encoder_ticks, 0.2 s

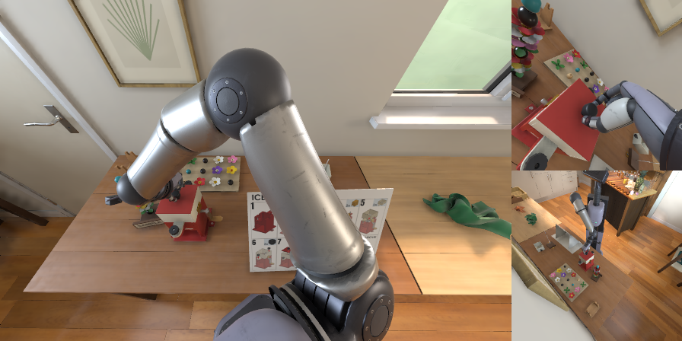R joints 140 0 37 107 -81 -54 122, 496 -12 222, 1 2 -100, 82 -57 0, 12, tips 13 22 105, 13 55 106, 6 38 53, -9 36 46. Torso joints 817. Base. Head -35 50. Camera 114 -45 686, 53 -37 -77, -57 -82 0
3643,2048,2466,3262,1129,1430,3436,12,13,22,105,13,55,106,6,38,53,-9,36,46,817,0,0,2048,1650,2616

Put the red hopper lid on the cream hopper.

3642,2048,2466,3262,1129,1431,3435,16,13,19,105,13,59,106,5,38,53,-9,36,46,817,0,0,2048,1651,2616
